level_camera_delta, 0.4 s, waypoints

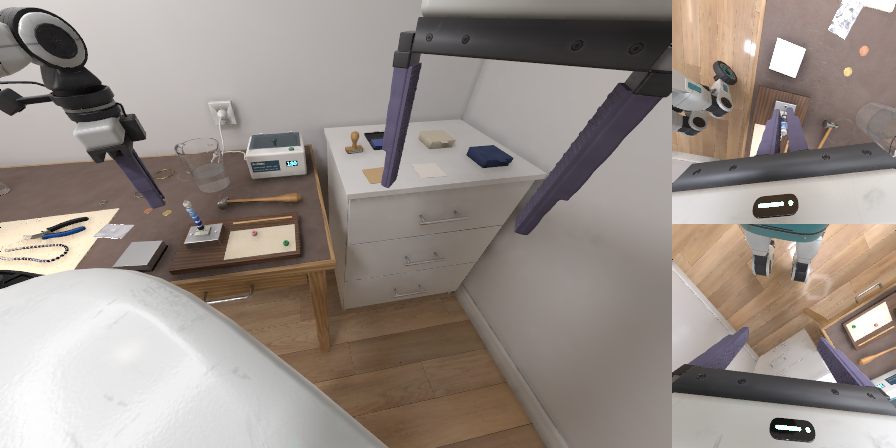R 123 142 195, 0 100 0, -83 0 55, 128. L -378 287 376, 0 100 0, -52 0 85, 12. Camera 451, 0 69 72, 100 0 0

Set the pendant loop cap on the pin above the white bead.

R500500500 L532491511500478500488
